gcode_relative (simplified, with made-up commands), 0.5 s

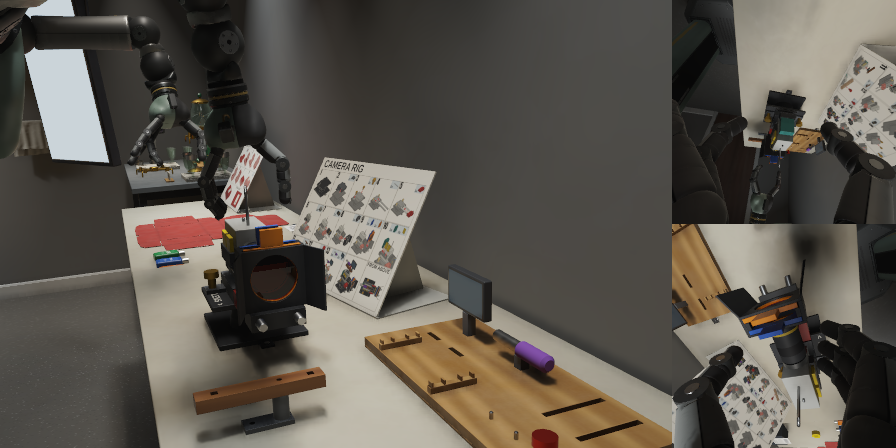R 418 -145 248, 12 -1 -99, -90 41 -12, 82, tips 0 -55 145, 23 46 147, 0 45 147, -23 45 147. L 456 348 278, 0 -48 -88, 100 0 0, 80, tips 0 50 144, 23 -103 129, 0 -48 146, -23 -102 129. Base. Camera 72 -1022 406, 48 85 -21, 86 -50 -5

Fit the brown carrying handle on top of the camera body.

T1 G91 G1 X-28.9 Y-101.0 Z-52.5 A-1.9 B5.6 C49.7 S68.5
T1 M100 (thumb) 0.0 4.5 -0.1
T1 M100 (index) 0.0 -4.4 0.0
T1 M100 (middle) 0.0 -3.1 0.0
T1 M100 (ring) 0.0 -3.3 0.0
T2 G91 G1 X0.0 Y0.0 Z0.0 A0.0 B0.0 C0.0 S80.3
